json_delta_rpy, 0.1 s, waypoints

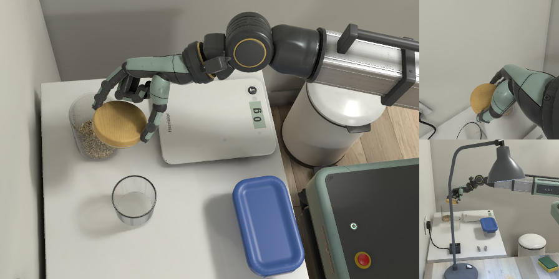R 836 -120 171, 52 57 -63, 74 -67 -1, 53, tips 16 1 125, 15 93 126, 6 45 63, -10 43 56. Camera 845 260 923, -17 -40 -90, -98 15 12

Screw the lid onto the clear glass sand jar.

{"arm": {"position": {"x": 11.2, "y": -12.8, "z": -1.8}, "rotation": {"roll": -0.2, "pitch": -0.2, "yaw": 0.3}, "grip": 0.40, "thumb": {"thumb_x": 1.4, "thumb_y": 24.8, "thumb_z": -0.8}, "index": {"index_x": 1.3, "index_y": -25.0, "index_z": -0.1}, "middle": {"middle_x": 0.0, "middle_y": 0.1, "middle_z": 0.0}, "ring": {"ring_x": 0.0, "ring_y": 0.0, "ring_z": -0.1}}}
